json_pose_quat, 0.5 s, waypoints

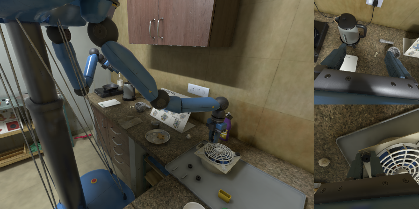R 469 -601 825, 0 0 -100, -32 -95 0, 21. L 512 338 1087, 70 -12 -71, -16 -99 0, 94. Base. Camera -283 -775 1326, 73 57 -39, 63 -78 3
{"right": {"position": [0.469, -0.601, 0.825], "rotation": [0.000, 0.987, -0.160, 0.000], "gripper": 0.021}, "left": {"position": [0.512, 0.338, 1.087], "rotation": [0.033, 0.920, -0.075, 0.383], "gripper": 0.094}, "base": [0.000, 0.000, 0.000]}

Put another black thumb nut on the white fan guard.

{"right": {"position": [0.470, -0.601, 0.834], "rotation": [0.000, 0.988, -0.153, 0.000], "gripper": 0.036}, "left": {"position": [0.513, 0.338, 1.087]}}
